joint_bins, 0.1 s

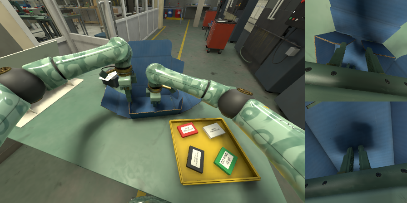R joints 87 8 -79 73 104 -112 8, 574 -14 16, 12 -1 -99, -99 -2 -12, 13. L joints 100 23 -86 79 133 -118 13, 556 115 92, -9 -2 -100, 99 13 -9, 46. Torso joints 255. Base. Head 0 46. Camera 180 -1 441, 70 0 -72, 0 -100 0

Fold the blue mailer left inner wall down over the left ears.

128 128 128 128 128 128 128 32 128 128 128 128 128 128 128 110 128 128 128 128 128 128
